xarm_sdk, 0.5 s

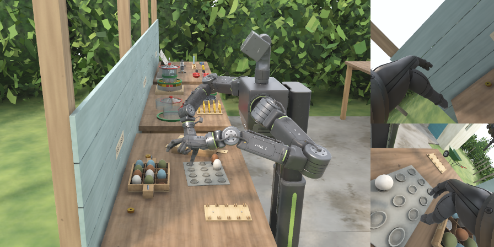R 345 -151 117, 0 0 -100, -21 98 0, 53, tips 13 7 104, 20 72 105, 5 72 106, -8 34 55, -18 33 49. L 420 400 322, 57 -5 -82, -81 8 -57, 81, tips 13 11 103, 20 -89 104, 5 -90 105, -8 -34 56, -18 -32 50. Base. Camera 437 1704 882, -3 -95 -32, -100 3 0
right.set_servo_cartesian([345.3, -150.9, 116.5, -179.9, 0.2, -167.9])
right.set_gripper_position(556)
right.move_thumb(12.8, 6.6, 104.4)
right.move_index(19.7, 71.7, 105.5)
right.move_middle(5.3, 72.2, 105.7)
right.move_ring(-8.5, 33.9, 55.3)
right.move_little(-18.4, 33.0, 49.2)
left.set_servo_cartesian([419.9, 399.8, 321.5, -144.9, 0.0, -95.3])
left.set_gripper_position(850)
left.move_thumb(12.7, 10.6, 103.2)
left.move_index(19.7, -89.0, 104.3)
left.move_middle(5.5, -89.5, 105.2)
left.move_ring(-8.3, -33.8, 55.6)
left.move_little(-17.8, -32.3, 50.5)
base.move(0.0, 0.0, 0.0)

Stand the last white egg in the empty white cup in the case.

right.set_servo_cartesian([261.9, -159.5, 115.3, -179.8, -0.3, -143.3])
right.set_gripper_position(566)
right.move_index(19.6, 72.6, 104.7)
right.move_middle(5.2, 72.4, 105.8)
right.move_ring(-8.6, 33.9, 54.5)
right.move_little(-18.2, 33.0, 49.4)
left.set_servo_cartesian([419.9, 400.0, 321.3, -144.9, 0.0, -95.3])
left.move_thumb(12.6, 10.3, 103.3)
left.move_index(19.7, -89.1, 104.2)
left.move_middle(5.5, -89.6, 105.2)
left.move_little(-17.1, -32.3, 50.8)
